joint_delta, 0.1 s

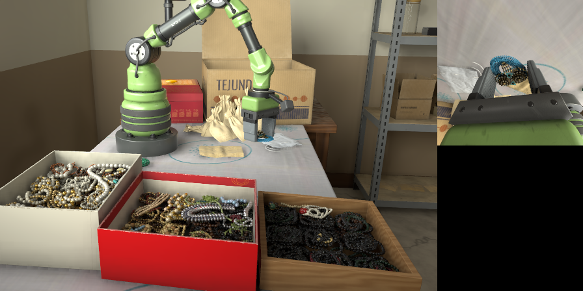R joints 12 51 102 -9 31 22, 321 -70 73, 0 -1 -100, -66 -75 1, 60. Camera 286 -1134 383, -6 95 -31, 100 7 1

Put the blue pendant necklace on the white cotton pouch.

R397513458502534459490
